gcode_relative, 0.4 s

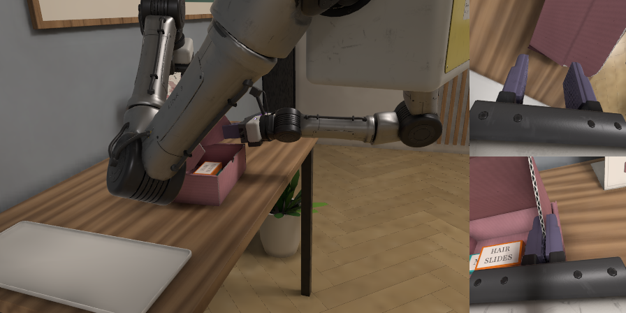R 507 -165 898, 93 35 -14, 35 -94 -3, 2. L 468 57 1069, 33 -30 -90, -80 -59 -9, 46. Base. Camera -195 646 1207, 61 -72 -34, -78 -63 -5

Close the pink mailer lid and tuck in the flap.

T1 G91 G1 X0.0 Y0.0 Z0.0 A0.0 B0.0 C0.0 S0.0
T2 G91 G1 X23.9 Y-78.9 Z-8.1 A19.6 B6.3 C-7.0 S46.3
